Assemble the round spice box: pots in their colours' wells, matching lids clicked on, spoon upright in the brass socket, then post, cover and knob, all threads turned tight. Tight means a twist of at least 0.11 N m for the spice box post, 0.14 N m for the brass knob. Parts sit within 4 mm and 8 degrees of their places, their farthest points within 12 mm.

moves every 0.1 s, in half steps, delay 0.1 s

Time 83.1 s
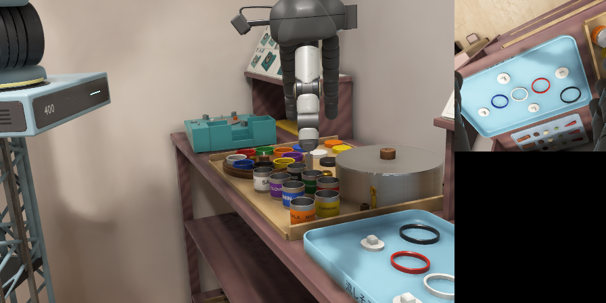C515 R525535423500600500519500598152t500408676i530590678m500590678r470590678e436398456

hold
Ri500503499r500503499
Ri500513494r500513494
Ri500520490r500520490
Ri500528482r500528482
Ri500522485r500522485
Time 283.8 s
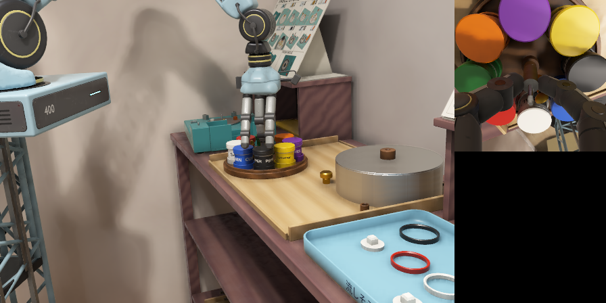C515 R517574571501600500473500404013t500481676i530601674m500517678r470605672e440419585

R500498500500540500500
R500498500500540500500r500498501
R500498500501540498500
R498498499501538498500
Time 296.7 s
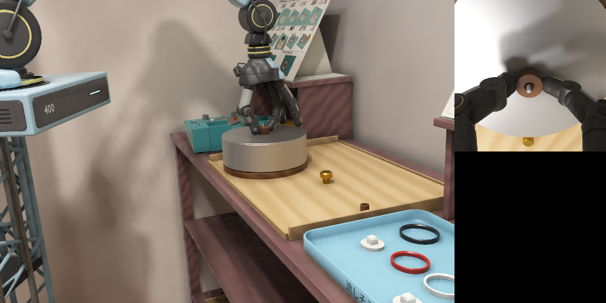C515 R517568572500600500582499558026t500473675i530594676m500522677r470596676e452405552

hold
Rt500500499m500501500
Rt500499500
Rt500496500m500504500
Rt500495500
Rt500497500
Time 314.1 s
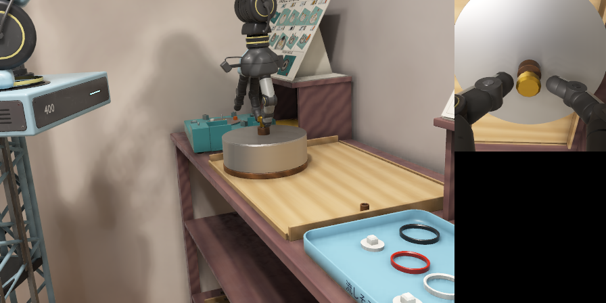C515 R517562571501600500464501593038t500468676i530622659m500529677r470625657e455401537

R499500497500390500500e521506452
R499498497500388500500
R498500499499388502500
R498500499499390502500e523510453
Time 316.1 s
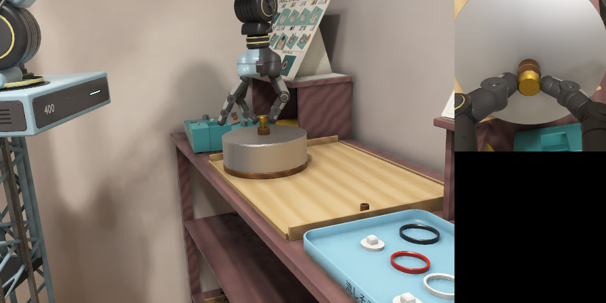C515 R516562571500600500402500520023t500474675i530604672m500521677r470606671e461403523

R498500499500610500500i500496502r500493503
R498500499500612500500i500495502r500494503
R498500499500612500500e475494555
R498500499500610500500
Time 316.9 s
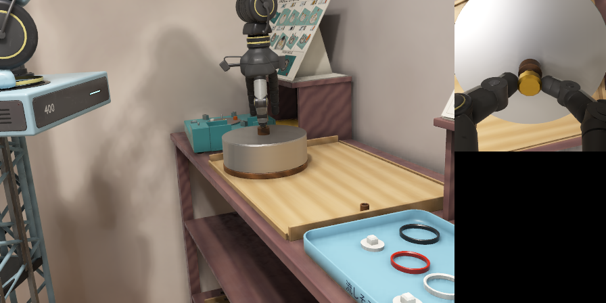C515 R517562571501600501521499598023t500475675i530595676m500521677r470595676e453401542

R498500499499610502500
R497500501499610502500e476508556
R497500501500610500500
R497500501500610500500
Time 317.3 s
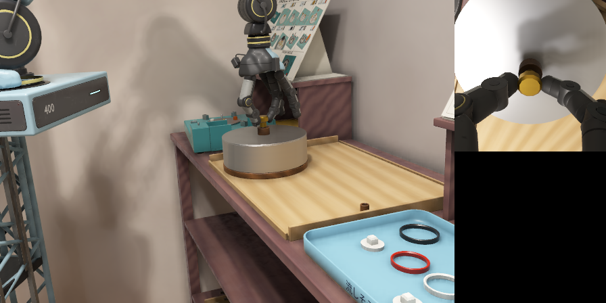C515 R517562571500600500584499554023t500475675i530594676m500521677r470595676e448401552

R497500501500610500500
R497500501500610500500
R497500501500610500500e474516557
R498500499500610500500
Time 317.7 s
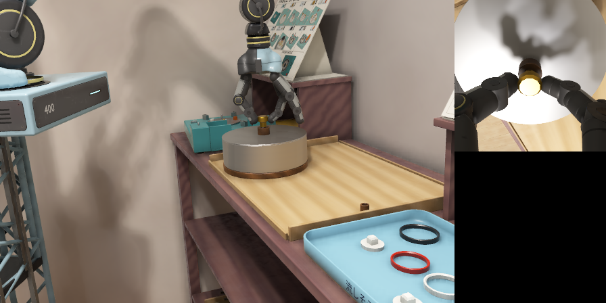C515 R517562571501600500598499479023t500475675i530594676m500522677r470595676e444403561

R500500500500608500500
R498500499500606500500
R498500499500606500500
R497500501500604500500e475526555
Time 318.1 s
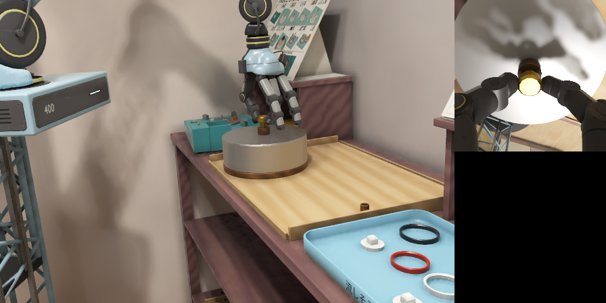C515 R517562571501600500555500416023t500475675i530594676m500521677r470595676e439407572

R497500501500602500500
R498500499500602500500
R498500499500602500500
R498500499500602500500
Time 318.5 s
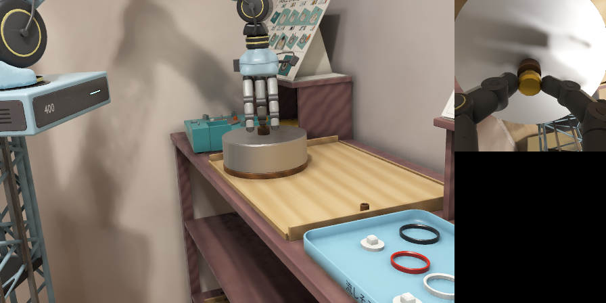C515 R516562571501600500484500401023t500475675i530594676m500521677r470595676e434412583

R498500499500600500500e478536550
R500500500500598500500
R498500499500596500500
R498500499500596500500
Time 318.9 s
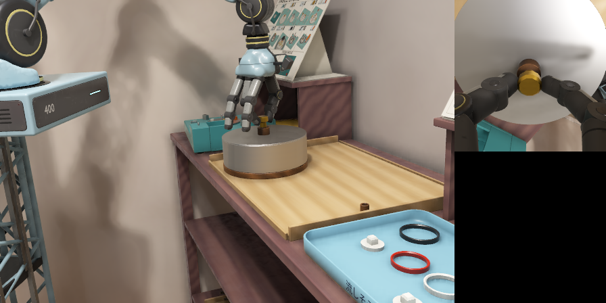C515 R516562571501600500423500436023t500475676i530594676m500521677r470595676e429419592

R498500499500596500500t500512496m500483494e482540543
R498500499500588500500t500505498m500492497
R498500499500576500500t500499500m500500501
R498500499500550500500m500501500
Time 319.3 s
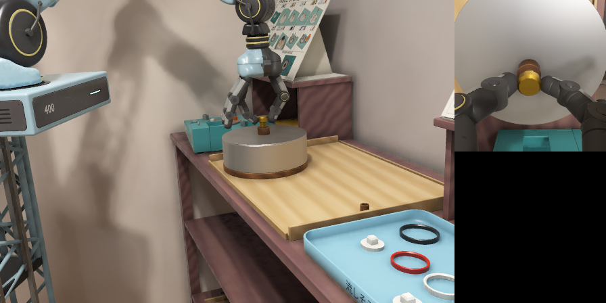C515 R516562571501600500400501497023t500474676i530594676m500521677r470595676e426427601

R499502497500524500500
Rt500500499m500501500
Rt500499500m500502500
R500500500t500496500m500505500
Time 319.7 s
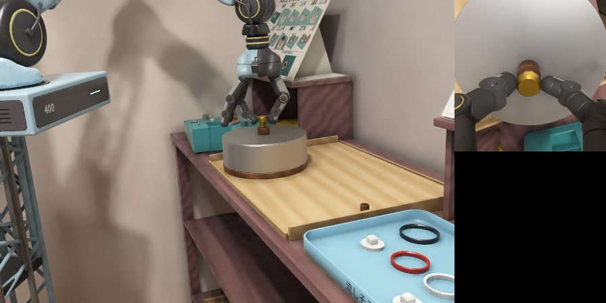C515 R516563571501600500402501521027t500472676i530594676m500523677r470595676e425429603

Rt500496500
R500498500500498500500m500503500
R498498499500478500500t500499500i500513494m500502500r500512494e502494494
R498500499500450500500i500517491m500502501r500519490
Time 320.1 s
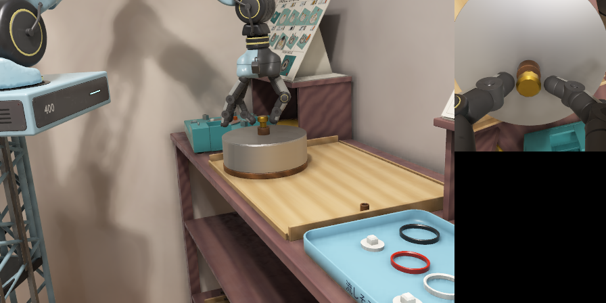C515 R516563571501600500402501520034t500469676i530594676m500527677r470595676e425429603

R501500498500426500500i500517490r500519489
R501500498500414500500i500516489r500514490e514466466
R501498498500408500500i500514490
R498498499500406500500i500511492r500507494
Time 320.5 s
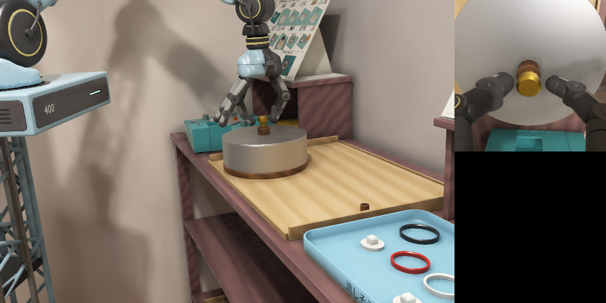C515 R516563571501600500403501474037t500469676i530613666m500529678r470613667e427424598

R500498500500404500500i500506495e517466459
R501500498500402500500
R500500500500400500500i500501499r500506495
R501498498500398500500i500503497r500505496e520468453
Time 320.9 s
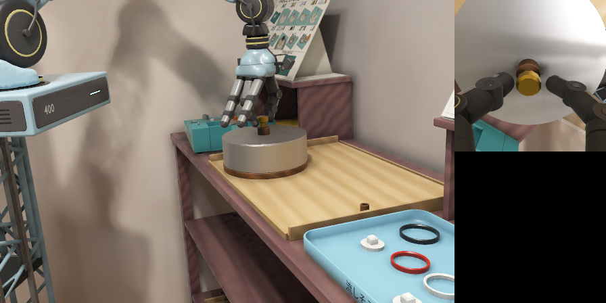C515 R516563571501600500441500419037t500469676i530622659m500529678r470615665e431417589

R499498497500398500500i500504496
R500500500500398500500
R500500500500396500500r500505496
R501498498500396500500i500503497r500505496e523478453
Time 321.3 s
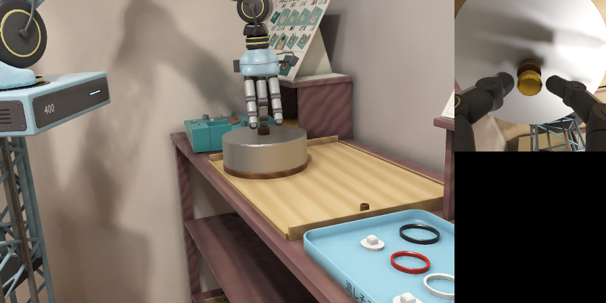C515 R516563571501600500501500400037t500469676i530622659m500529678r470617664e436410579

R500498500500394500500r500505496
R500500500500394500500r500505495
R501500498500394500500
R501500498499396502500r500504496
